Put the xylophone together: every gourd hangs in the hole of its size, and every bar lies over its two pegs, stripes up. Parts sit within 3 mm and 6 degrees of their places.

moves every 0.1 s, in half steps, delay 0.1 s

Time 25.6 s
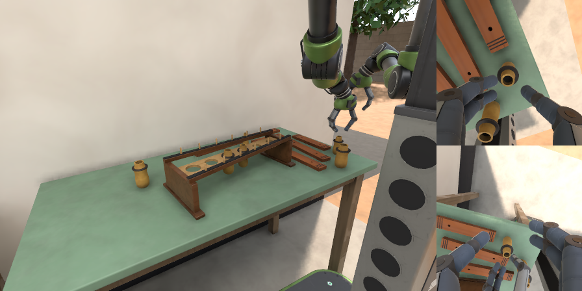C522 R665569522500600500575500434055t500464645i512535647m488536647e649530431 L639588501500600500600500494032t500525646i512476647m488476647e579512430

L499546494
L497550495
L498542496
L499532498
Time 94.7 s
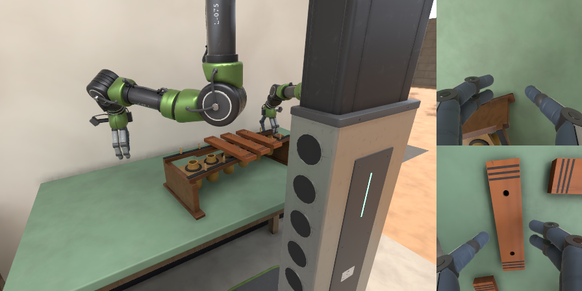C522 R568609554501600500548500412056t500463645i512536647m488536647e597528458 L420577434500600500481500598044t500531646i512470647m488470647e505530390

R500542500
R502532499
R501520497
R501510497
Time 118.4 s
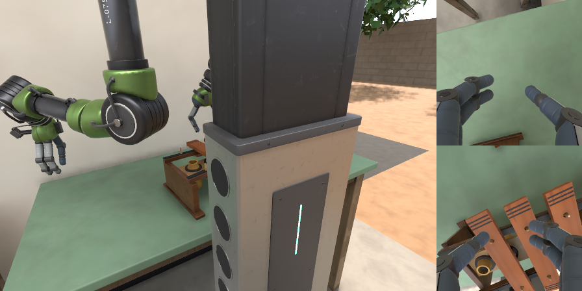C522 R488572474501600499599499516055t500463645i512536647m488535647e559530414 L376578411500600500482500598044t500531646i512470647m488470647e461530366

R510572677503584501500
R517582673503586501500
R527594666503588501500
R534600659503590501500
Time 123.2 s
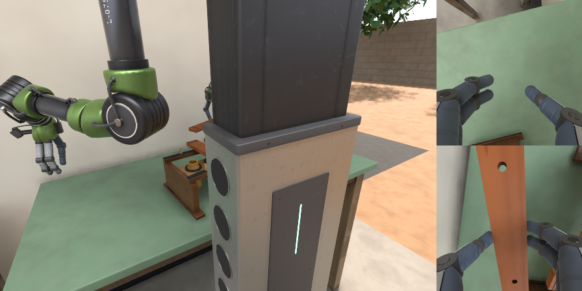C522 R495574508500600501583500444040t500472645i512529646m488529646e554530422 L376577411500600500482500598044t500531646i512470647m488470647e461530366

R460478314498418501500
R461488312498416501500
R460496310498418501500
R460500310498416501500
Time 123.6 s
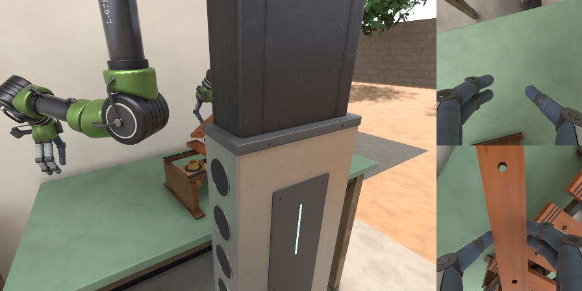C522 R490570483500600501598500478040t500472645i512529646m488529646e560530412 L376577411500600500482500598044t500531646i512470647m488470647e461530366

R460506310498418501500
R461510312498418501500
R463514320498422501500
R468516333496426500500
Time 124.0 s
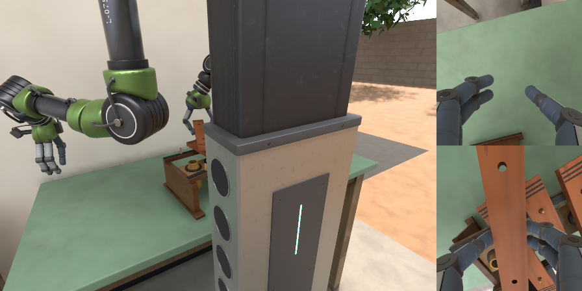C522 R483570455500600502598499521040t500472645i512529646m488529646e569529407 L376577411500600500482500598044t500531646i512470647m488470647e461530366

R475524363496440500500
R482528396496454500500
R488524436498472501500
hold
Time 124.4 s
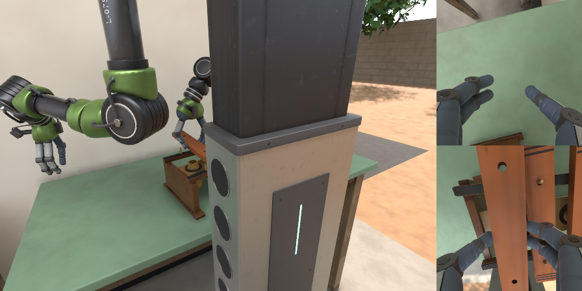C522 R479573432500600501585499553040t500472645i512529646m488529646e573528409 L376577411500600500482500598044t500531646i512470647m488470647e461530366

R499506485
hold
hold
hold
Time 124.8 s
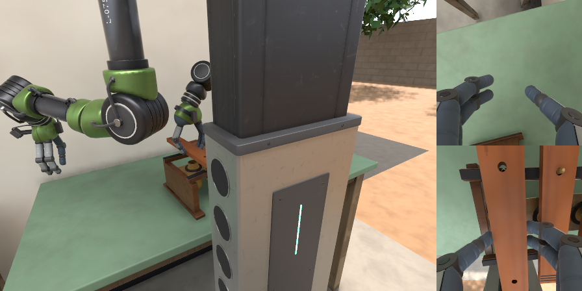C522 R478575428500600500581500558040t500472645i512529646m488529646e573528410 L376577411500600500482500598044t500531646i512470647m488470647e461530366

R502500499
R502502499
R502506499501502497500
R502510499
R502514499
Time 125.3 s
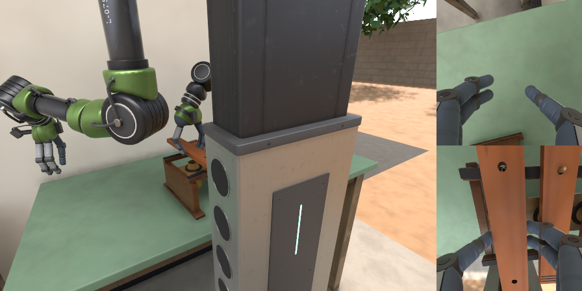C522 R478576428500600500581500558040t500472645i512529646m488529646e573528410 L376577411500600500482500598044t500531646i512470647m488470647e461530366

R502514499
R502514499
R504514498
R504514498
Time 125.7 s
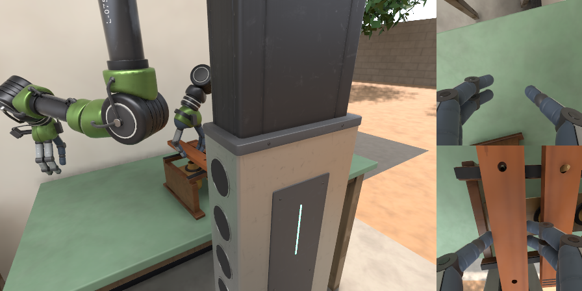C522 R478579428501600501582499558040t500472645i512529646m488529646e573528410 L376577411500600500482500598044t500531646i512470647m488470647e461530366

R504514498
R502514499
R502516499
R502516499
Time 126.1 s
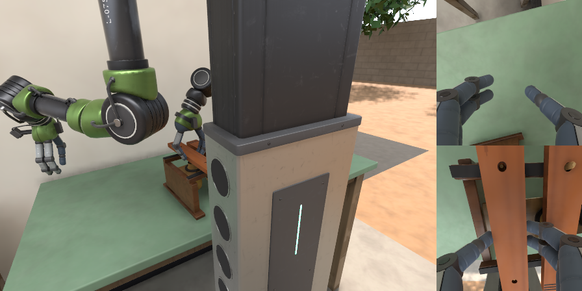C522 R478581428501600501582499558040t500472645i512529646m488529646e573528410 L376577411500600500482500598044t500531646i512470647m488470647e461530366

R502514499
R502510499
hold
hold
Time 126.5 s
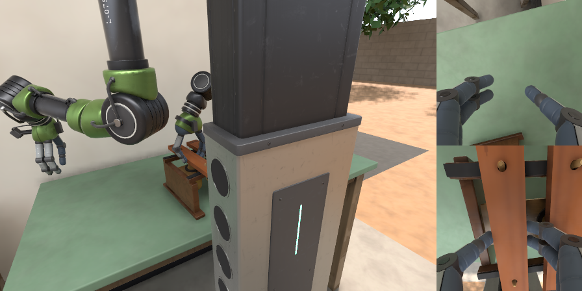C522 R478583428501600501582499558040t500472645i512529646m488529646e573528410 L376577411500600500482500598044t500531646i512470647m488470647e461530366

hold
R502502499t500512497i500489498m500489498
Rt500502500i500498500m500498500
Rt500499500i500501500m500501500
R504498498t500498500i500503500m500503500
R508474498t500497500i500504500m500504500
R514438497t500494500i500506500m500506500
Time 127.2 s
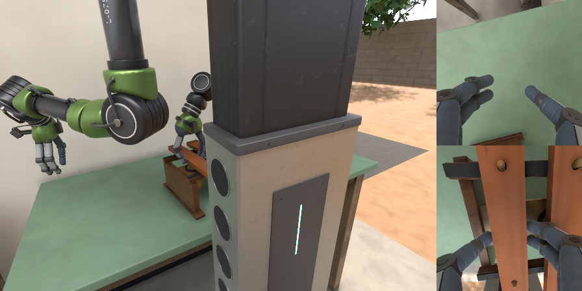C522 R478583428501600501582499558047t500469645i512532647m488532647e573528410 L376578411500600500482500598044t500531646i512470647m488470647e461530366

R525394496t500494500i500504500m500504500
R537366493
R541370491i500501500m500501500
R539394492
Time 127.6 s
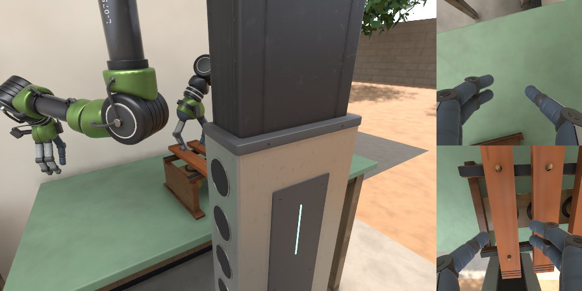C522 R481568428501600501582499558056t500463645i512536647m488536647e575528409 L376577411500600500482500598044t500531646i512470647m488470647e461530366

R527434495
hold
hold
hold
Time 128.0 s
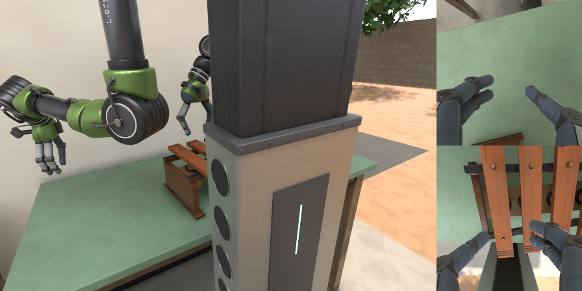C522 R485558427501600501582499558056t500463645i512536647m488536647e576528408 L376577411500600500482500598044t500531646i512470647m488470647e461530366

hold
hold
hold
hold
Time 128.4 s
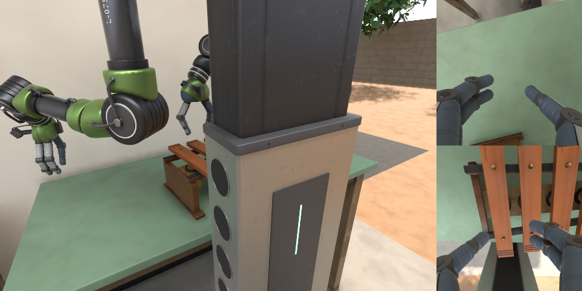C522 R485557427501600501582499558056t500463645i512536647m488536647e576528408 L376577411500600500482500598044t500531646i512470647m488470647e461530366

hold
hold
hold
hold
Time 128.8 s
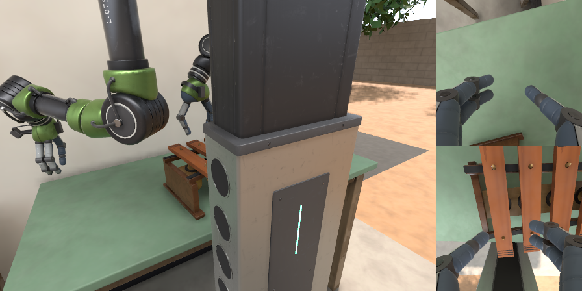C522 R485557427501600501582499558056t500463645i512536647m488536647e576528408 L376577411500600500482500598044t500531646i512470647m488470647e461530366

done
